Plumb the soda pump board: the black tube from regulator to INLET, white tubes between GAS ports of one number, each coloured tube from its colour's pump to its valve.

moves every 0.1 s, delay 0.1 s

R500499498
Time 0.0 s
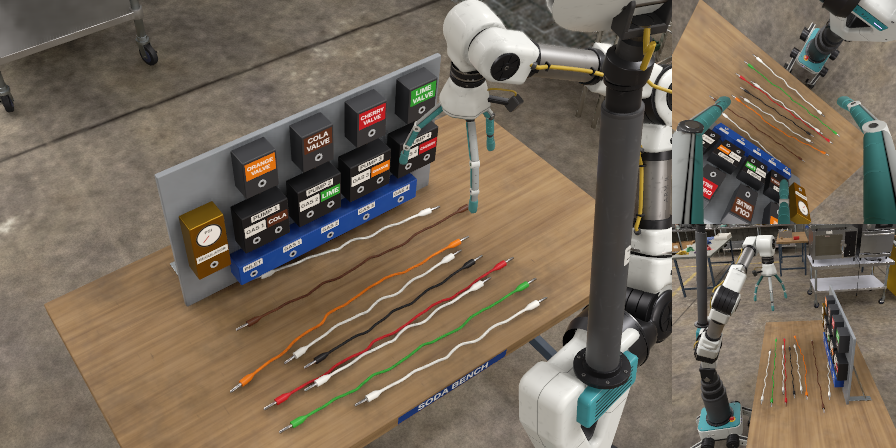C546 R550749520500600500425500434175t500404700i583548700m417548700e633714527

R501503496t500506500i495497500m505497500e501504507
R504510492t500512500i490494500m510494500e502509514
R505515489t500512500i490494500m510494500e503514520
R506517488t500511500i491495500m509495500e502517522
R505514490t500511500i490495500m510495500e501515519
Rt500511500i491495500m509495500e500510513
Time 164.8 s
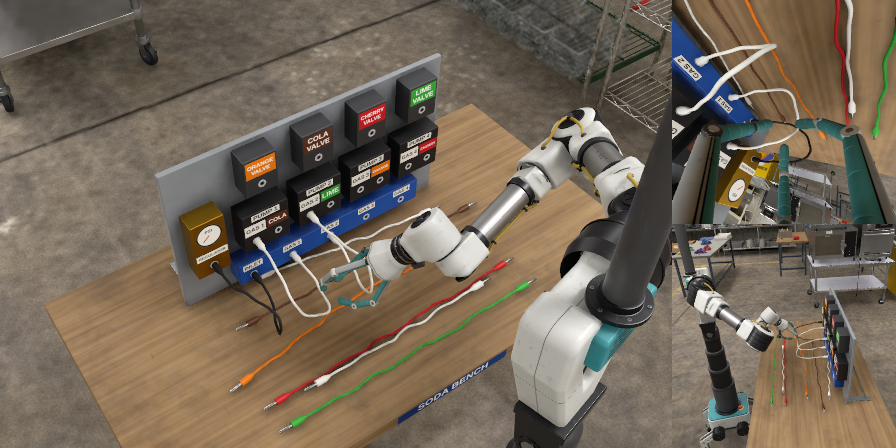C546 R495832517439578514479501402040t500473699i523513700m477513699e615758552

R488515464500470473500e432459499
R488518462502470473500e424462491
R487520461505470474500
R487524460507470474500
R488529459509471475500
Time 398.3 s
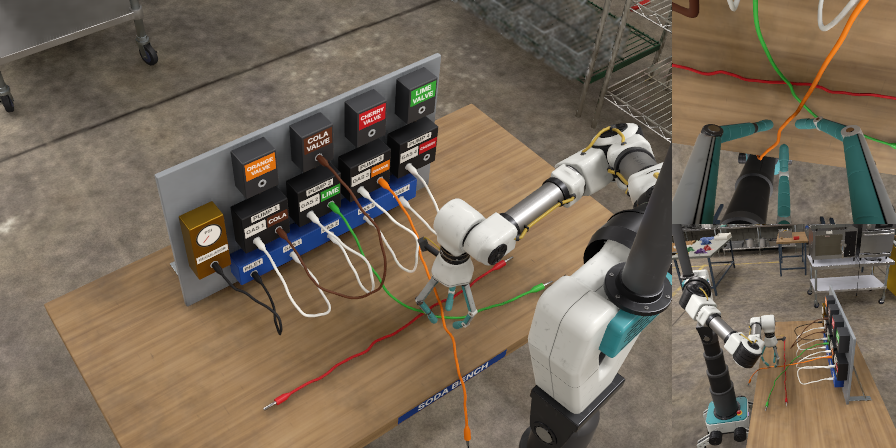C546 R555852515500600500598500520040t500474699i523513699m477513699e637768551

R501515500
R501516499
R500515499
R500513499
R500508498
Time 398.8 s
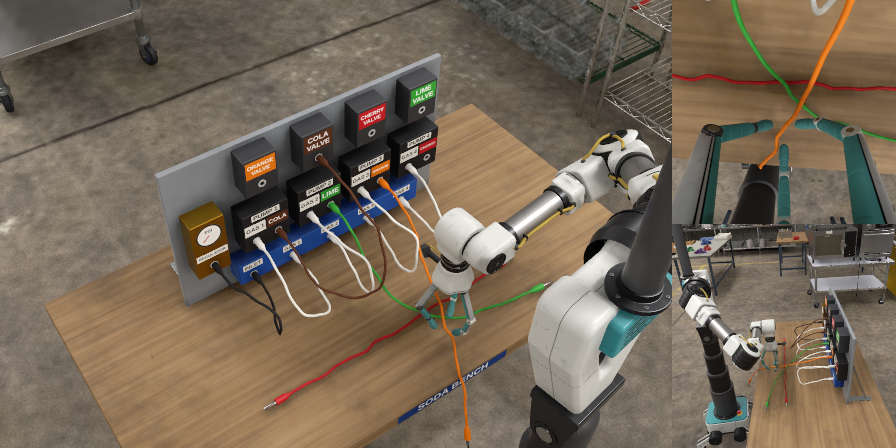C546 R555859515500600500599500515040t500474699i523513699m477513699e638771549

hold
hold
R499500499
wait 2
R500499499t500502500i498499500m502499500
Rt500504500i496498500m504498500
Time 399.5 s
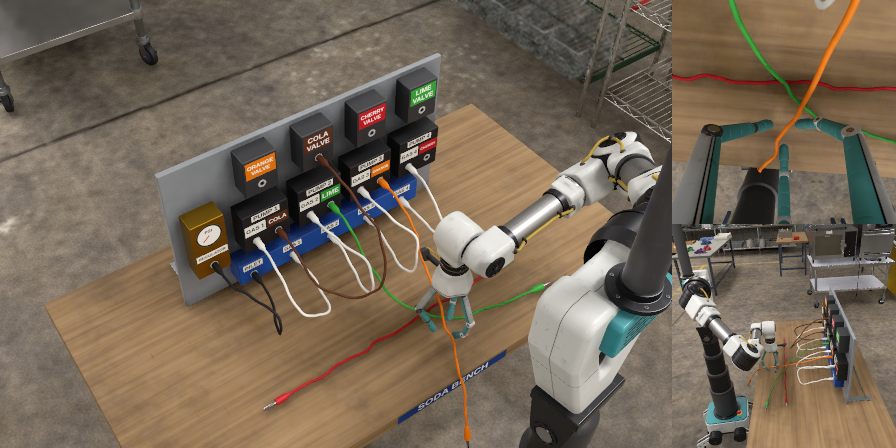C546 R555861515500600500599500515039t500474699i523513699m477513699e638772548

hold
Rt500504500i496498500m504498500
Rt500504500i496498500m504498500
Rt500504500i496498500m504498500
Rt500504500i496498500m504498500
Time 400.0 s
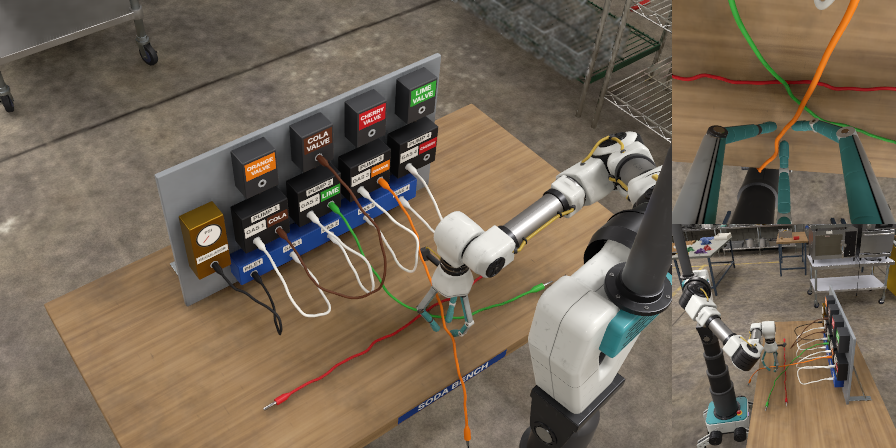C546 R555861515500600500599500515025t500481699i517510699m484510699e638772549

Rt500504500i496498500m503498500
Rt500504500i496498500m503498500
Rt500504500i496498500m503498500
Rt500504500i496498500m503498500
Rt500504500i496498500m503498500
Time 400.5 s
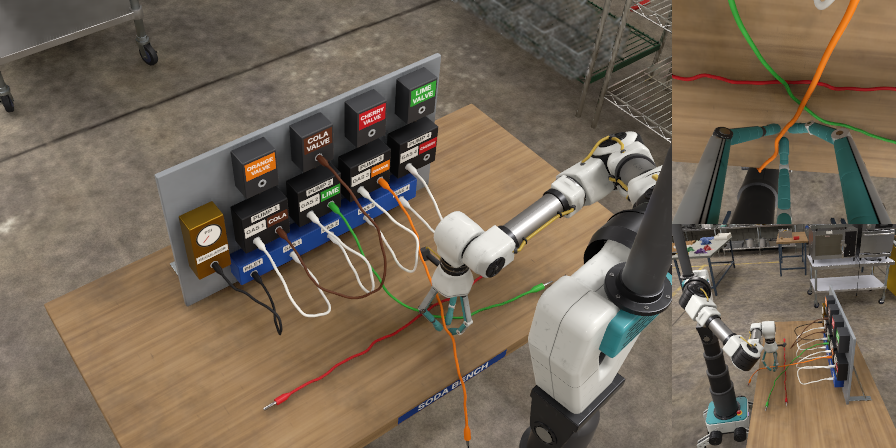C546 R555861515500600500599500515012t500488699i511507699m489507699e638772549

Rt500504500i496497500m503498500
Rt500504500i496497500m504498500
Rt500504500i496497500m504498500
Rt500504500i496498500m504498500
R500498498t500504500i496497500m504498500
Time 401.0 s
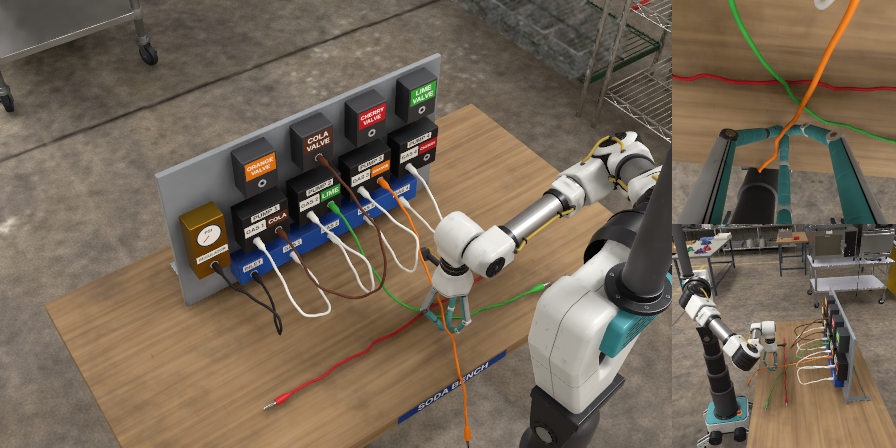C546 R555861515500600500599500515000t500494699i505503700m494504700e638772549

R498495495500501500500t500505500i495497500m504497500
R495490491t500506500i494496499m505497500
R488486485500502500500t500507499m506496499
R482483479501504500500t500504499i496497498m504497499
R474483472501508500500t500510496i487492494m512493495
R467485466500511500500t500516493i479487490m519488490
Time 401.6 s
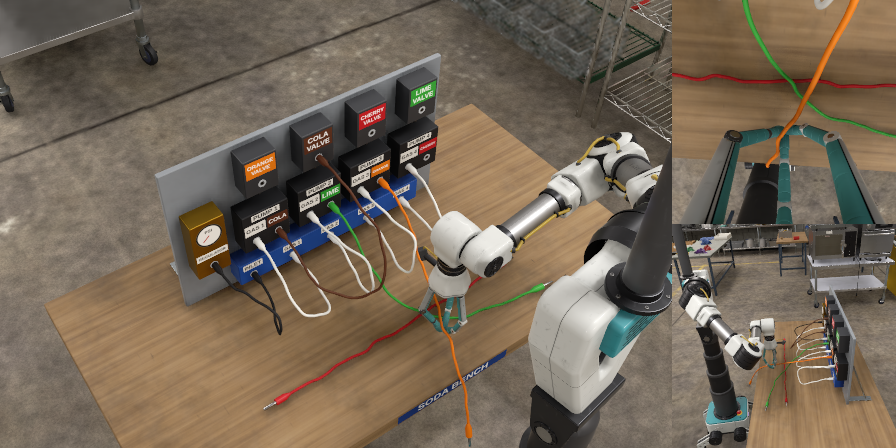C546 R552857512500600500599500513000t500495701i505504702m495504701e635772549

R462489462500515500500t500521491i474484487m524485487
R460492461500518500500
R458496461500521500500
R456498463500523500500
R455500465500524500500
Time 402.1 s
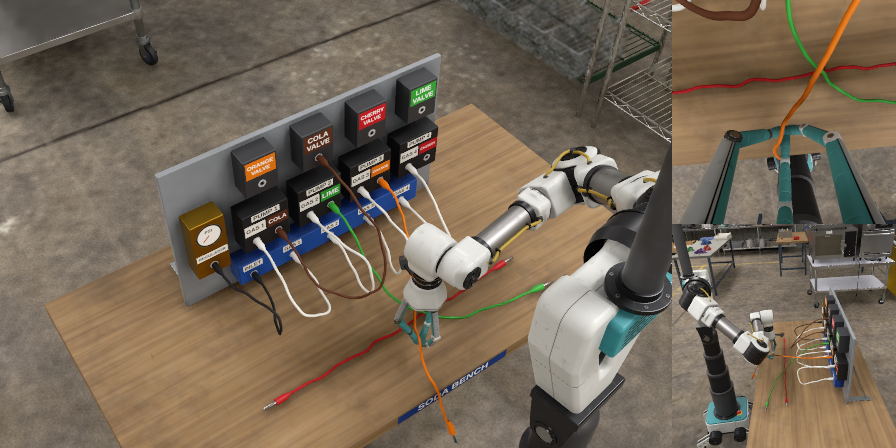C546 R538853499500600500600500493000t500497700i505503701m497504700e617779544

R454502467500525500500
R454504468500525500500
R453506469500524500500
R453508469500523501500
R453511470500521501500
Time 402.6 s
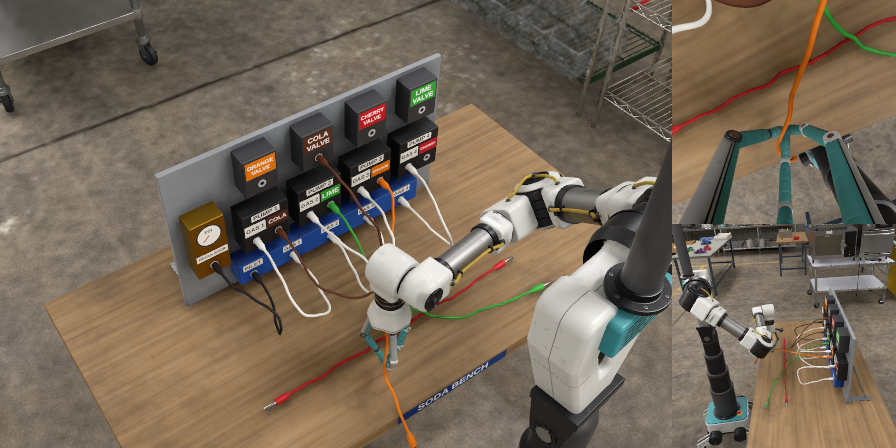C546 R520854488501600500592499461000t500497700i505503701m497504700e597786534

R455515472501518501500
R458519475501515501500
R465523479500511501500
R473524483500507501500
R483523490500504501500
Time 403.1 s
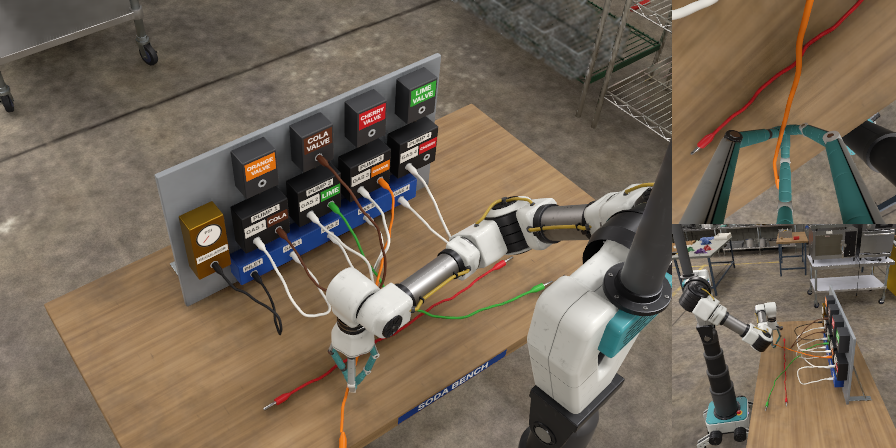C546 R502860479501600500580500440000t500497700i505503701m497504700e582790522

R491518495
R496512498
hold
hold
hold
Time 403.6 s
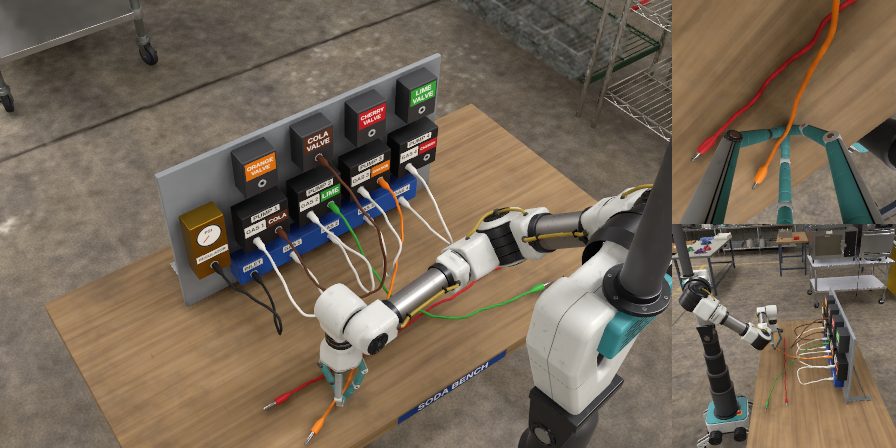C546 R498867476500600500578500437000t500497700i505503701m497504700e580792517

hold
hold
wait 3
Rt500515493i478487489m518487490
Rt500498497i495497495m502497496
Rt500480499i515509498m483508499
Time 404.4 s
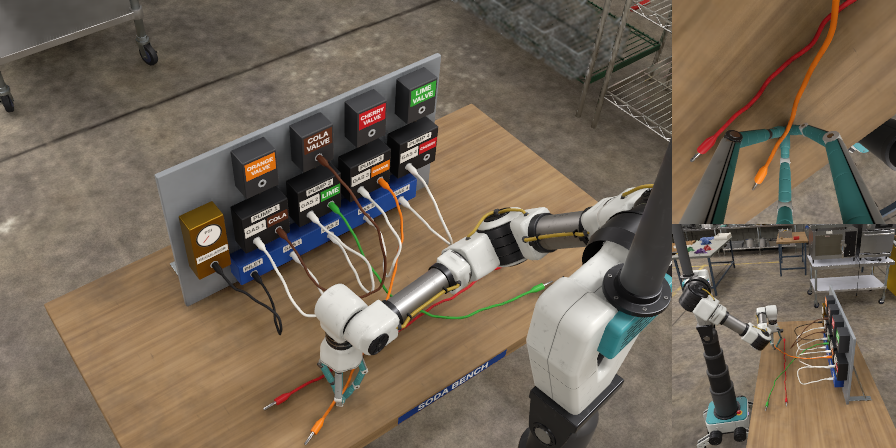C546 R498867476500600500578500437000t500497700i505503701m497504700e580792517

R500500499t500474500i522513499m477512500
hold
hold
hold
hold
